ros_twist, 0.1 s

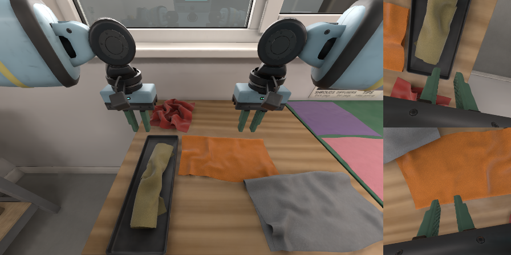R 530 -160 895, 0 1 -100, 2 100 1, 24. L 531 144 894, 0 0 -100, 1 100 0, 24. Base. Head 0 42. Camera 247 0 1148, 74 0 -67, 0 -100 0

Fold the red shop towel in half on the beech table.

right_twist: {linear: {x: 0.000, y: 0.000, z: 0.000}, angular: {x: 0.00, y: 0.00, z: 0.00}}
right_gripper: {position: 0.024}
left_twist: {linear: {x: 0.000, y: 0.000, z: 0.000}, angular: {x: 0.00, y: 0.00, z: 0.00}}
left_gripper: {position: 0.024}
cmd_vel: {linear: {x: 0.059, y: 0.093}, angular: {z: 0.00}}
head: {pan: 0.00, tilt: 0.00}
